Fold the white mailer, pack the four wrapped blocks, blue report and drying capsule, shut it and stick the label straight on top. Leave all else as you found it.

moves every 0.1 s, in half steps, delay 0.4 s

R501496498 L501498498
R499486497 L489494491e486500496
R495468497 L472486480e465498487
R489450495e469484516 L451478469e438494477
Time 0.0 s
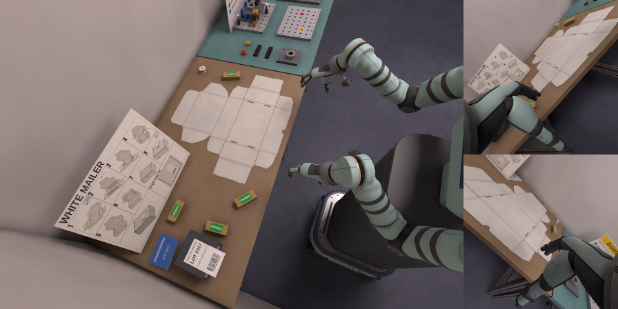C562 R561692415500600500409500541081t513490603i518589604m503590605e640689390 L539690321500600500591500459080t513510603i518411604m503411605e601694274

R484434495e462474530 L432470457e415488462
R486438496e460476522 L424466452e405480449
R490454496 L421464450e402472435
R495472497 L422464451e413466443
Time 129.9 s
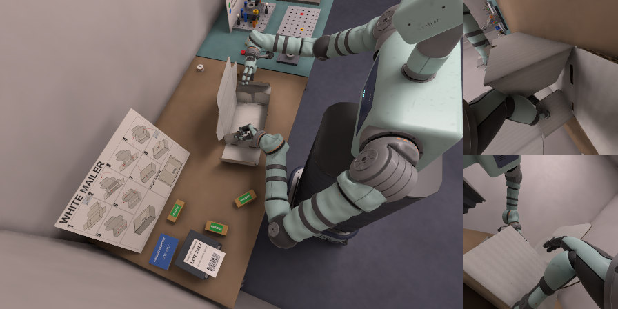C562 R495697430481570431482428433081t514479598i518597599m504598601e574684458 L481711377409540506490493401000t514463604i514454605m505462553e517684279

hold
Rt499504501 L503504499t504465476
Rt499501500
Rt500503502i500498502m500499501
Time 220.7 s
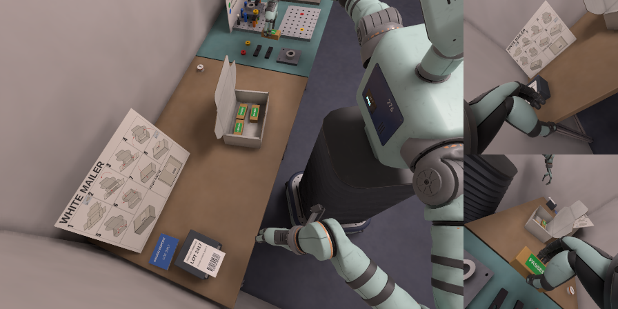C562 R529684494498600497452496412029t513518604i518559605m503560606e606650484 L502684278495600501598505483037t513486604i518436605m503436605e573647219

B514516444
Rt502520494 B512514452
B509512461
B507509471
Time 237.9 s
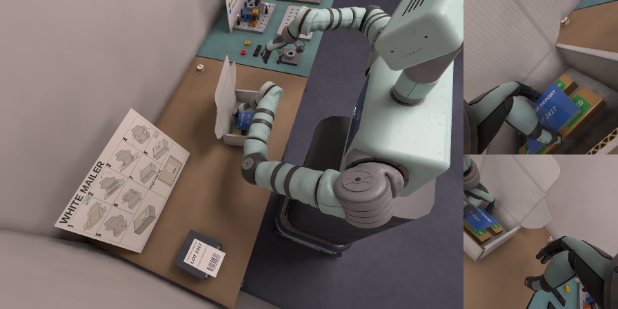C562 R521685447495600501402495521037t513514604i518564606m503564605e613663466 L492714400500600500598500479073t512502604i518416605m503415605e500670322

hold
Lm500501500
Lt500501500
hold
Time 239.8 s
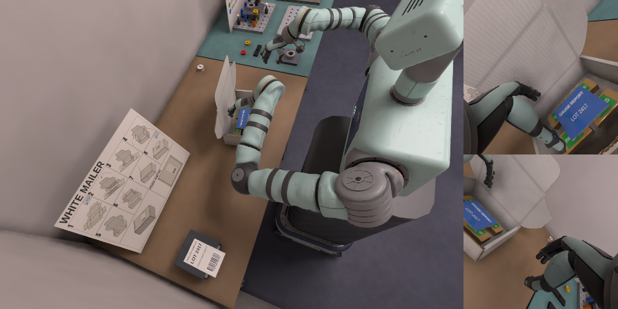C562 R521685447495600501402495520037t513514604i518564606m503564605e613663466 L489694381499600501596502473080t513510603i518411604m503411605e491666307

L482498394499510502500
L478494393499510502500
L472490395499510502500
L468486397500510500500
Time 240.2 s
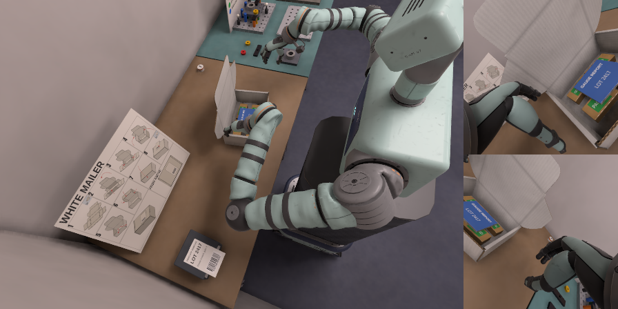C562 R521685447495600501402495521037t513514604i518564606m503564605e613663466 L486694361498600502594503466080t513510603i518411604m503411605e489667282

L465482399500510500500
L460478403499510502500
L457474407499510502500
L458472409500510500500
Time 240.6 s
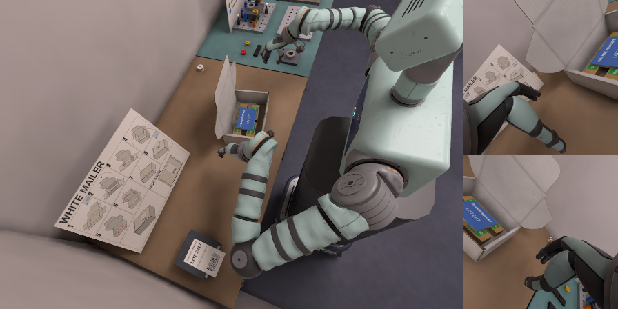C562 R521685447495600501402495521037t513514604i518564606m503564605e613663466 L480692338497600503591504459080t513510603i518411604m503411605e494661253

L458474417500510500500
L467478436501508503500
L477482457501504503500
L490490479
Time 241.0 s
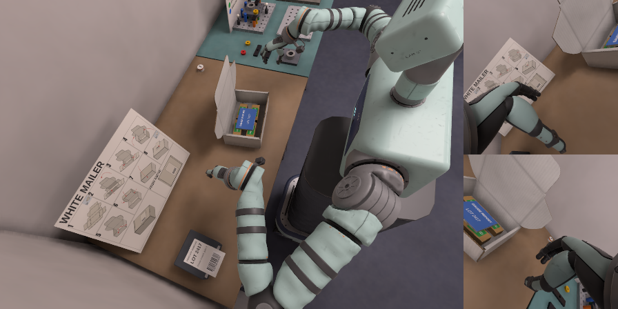C562 R521685447495600501402495521037t513514604i518564606m503564605e613663466 L471687317497600503587504451080t513510603i518411604m503411605e507645231

L499496494
hold
hold
hold
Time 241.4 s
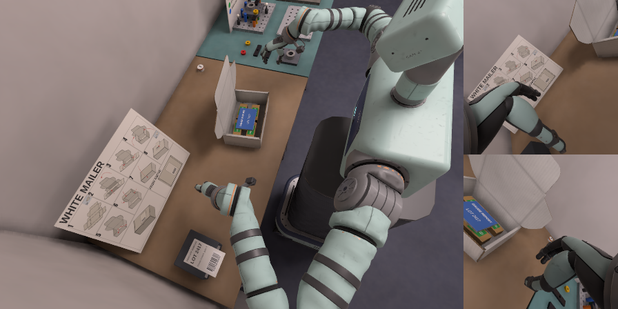C562 R521684447495600501402495521037t513514604i518564606m503564605e613663466 L465684307496600503585505448080t513510603i518411604m503411605e514634224

hold
L503498499
L504500500
hold
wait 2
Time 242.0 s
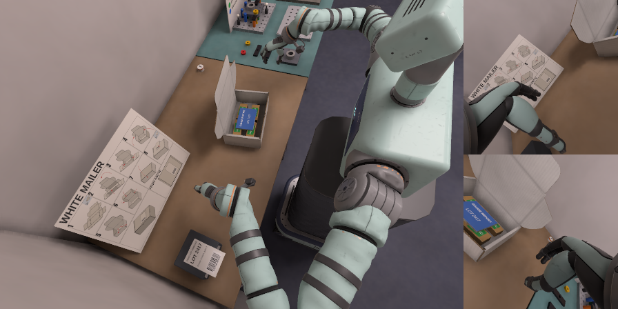C562 R521685447495600501402495521037t513514604i518564606m503564605e613663466 L465684307495600503585505448080t513510603i518411604m503411605e514634224

B500499502
B498497509
B495494520
B493491530
B491488539
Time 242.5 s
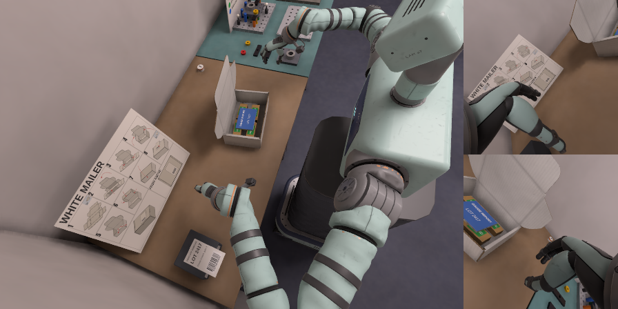C562 R521684447495600501402495520037t513514604i518564606m503564605e613663466 L466684307496600503585505448080t513510603i518411604m503411605e514634224

B489485548
B487482557
B486480564
B485478569
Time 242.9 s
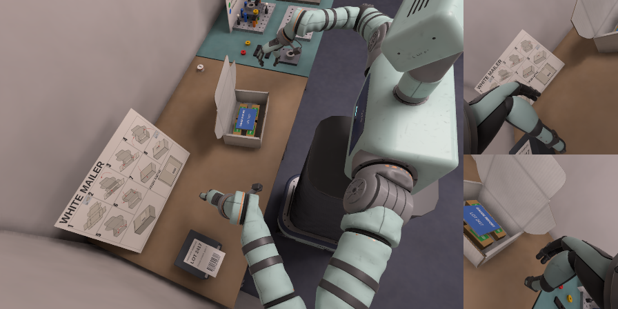C562 R515684442495600501401495510037t513514604i518564606m503564605e606663471 L475684297495600503590505458080t513510603i518411604m503411605e529634220

B484477573
B484476576
L502496501 B483475578
B483475578
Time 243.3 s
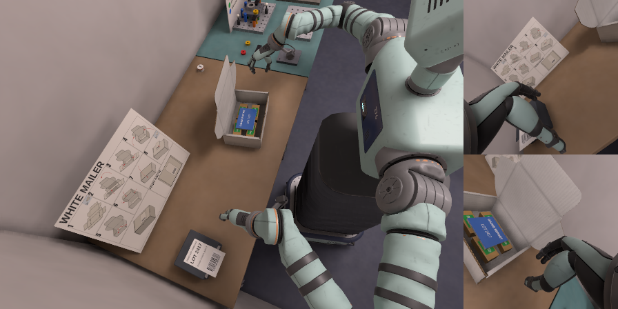C562 R504684432495600500401495490037t513514604i518564606m503564605e588663478 L494684281495600502597505477080t513510603i518411604m503411605e561634217

B484476577
B484477574
B485478569
B486480564
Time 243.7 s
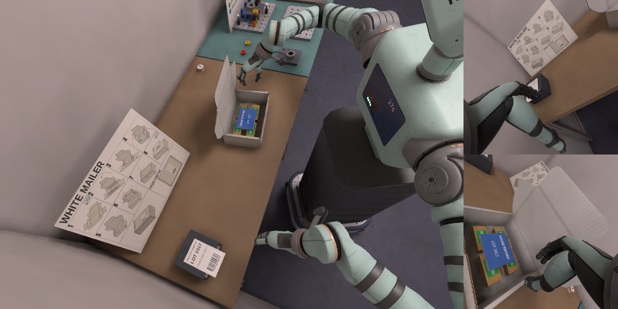C562 R495684417496600499406495466037t513514604i518564606m503564605e566663482 L521684269495600500600505501080t513510603i518411604m503411605e601634222

B487482557
B489484549
B491487540
B493491531
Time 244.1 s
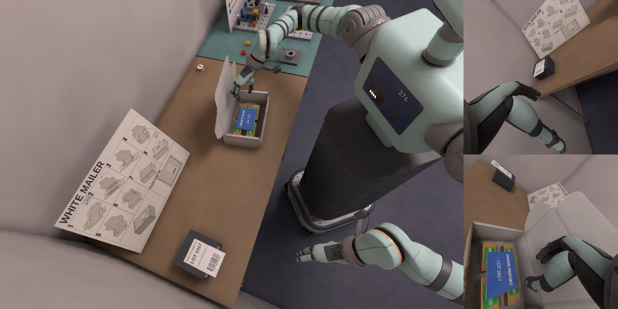C562 R490685403496600498415495447037t513514604i518564606m503564605e545663480 L546684263495600499598505521080t513510603i518411604m503411605e635634235

B495494521
B498497511
hold
hold
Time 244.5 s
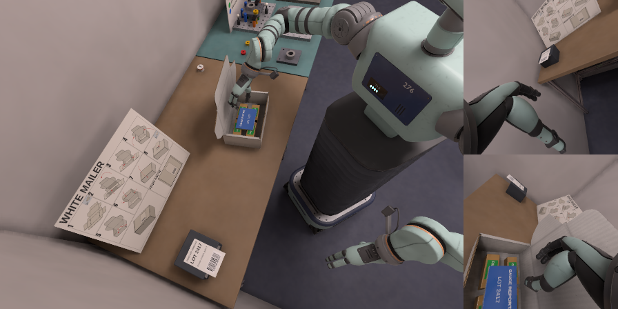C562 R488685395496600497422495438037t513514604i518564606m503564605e533663478 L560684263495600498594505532080t513510603i518411604m503411605e654634246

hold
hold
hold
hold
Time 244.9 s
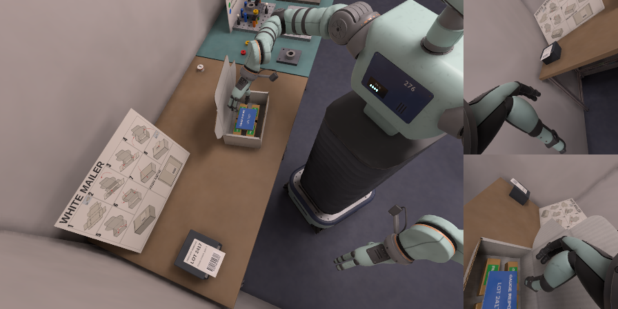C562 R488685393496600497422495437037t513514604i518564606m503564605e531663477 L561684262495600498594505534080t513510603i518411604m503411605e656634247

hold
hold
R501500517500504500500t499497500i500504500m500503500
R500504538500508500500t499493500i500508500m500508500
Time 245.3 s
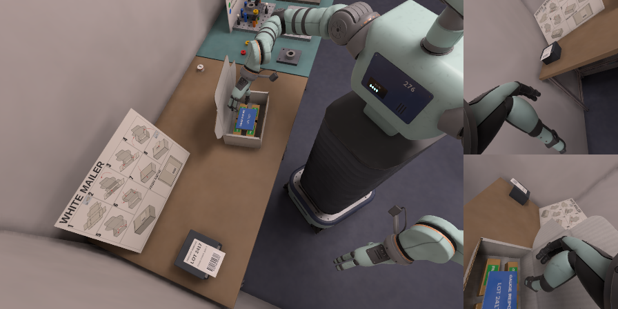C562 R488685394496600497422495437037t513514604i518564606m503564605e531663477 L562684262495600498594505533080t513510603i518411604m503411605e656634247

R500508557500512500500i500508500
R500512571500514500500
R510514582501516498500e569502544
R519514590501516498500e583508541
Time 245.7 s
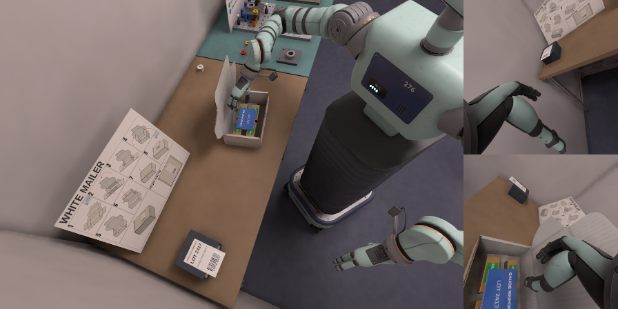C562 R488685397496600497421495440042t513512604i518567606m503567605e534662480 L561684262495600499594505533080t513510603i518411604m503411605e656634247

R526512593503516499500e591508539
R533512594503516499500e598510532
R531514596503516499500
R529514596501516498500
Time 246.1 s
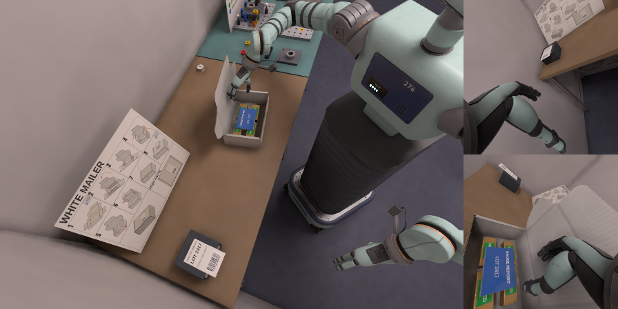C562 R490689418497600497413496450052t512507604i518572606m503572605e549663489 L562684262495600498594505533080t513510603i518411604m503411605e656634247

R516514598501518498500
R500514597503520499500
R479514593503520499500e530508498
R456514584501522498500e498510496
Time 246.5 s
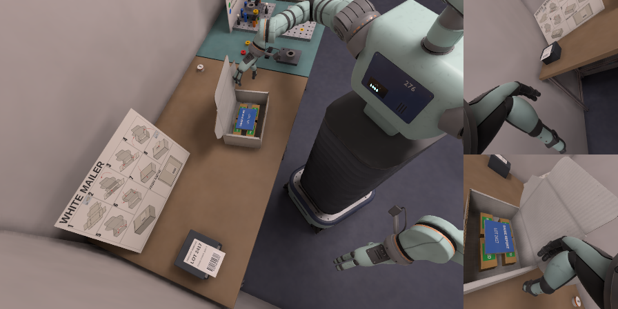C562 R496692436497600498409497460052t512507604i518572606m503572605e571665495 L562684262495600498594505533080t513510603i518411604m503411605e656634247

R437510569501520498500e469506497
R427506558503518499500
R425506552503516499500
R424506549502516501500
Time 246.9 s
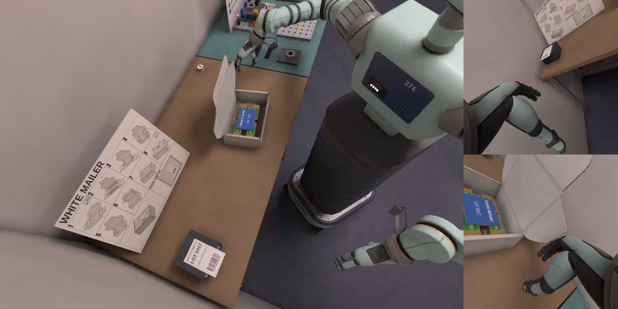C562 R489696459498600498403498476052t512507604i518572606m503572605e579666495 L562684262495600498594505533080t513510603i518411604m503411605e656634247

R427504548502516501500
R428502549502518501500
R421502547502518501500
R412504541502516501500e421500471
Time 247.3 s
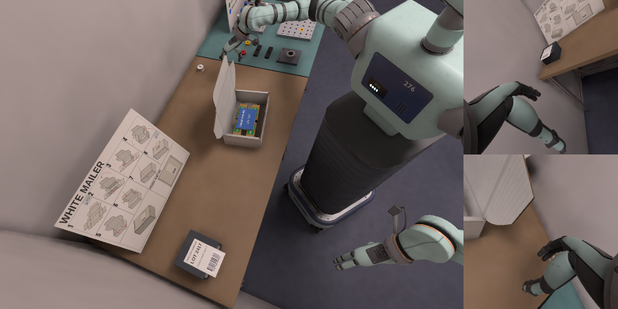C562 R472698470499600499401499488052t512507604i518572606m503572605e567665494 L561684262495600498594505533080t513510603i518411604m503411605e656634247

R409504539502516501500e415500462
R410502537502516501500e413494459
R420500532502514501500
R439500525502512501500
